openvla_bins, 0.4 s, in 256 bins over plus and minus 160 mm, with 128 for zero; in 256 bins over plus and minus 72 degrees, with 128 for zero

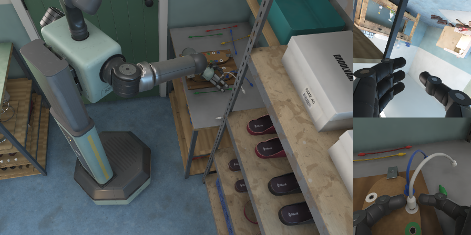R 281 -249 1667, 92 15 38, 8 85 -53, 17, tips 0 -18 129, 23 102 130, 0 17 130, -23 100 132. L -717 -56 1709, -61 68 -40, 75 66 -3, 22, tips 0 21 145, 23 -19 147, 0 -19 147, -23 -19 147. Base. Camera 2089, 4 -54 -84

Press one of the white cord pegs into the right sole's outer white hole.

129 128 128 128 128 128 30 128 129 128 128 128 128 128 127 128 128 129 128 128 128 128 128 128 128 44 128 128 128 128 128 128 128 128 128 128 128 128 128 128 128
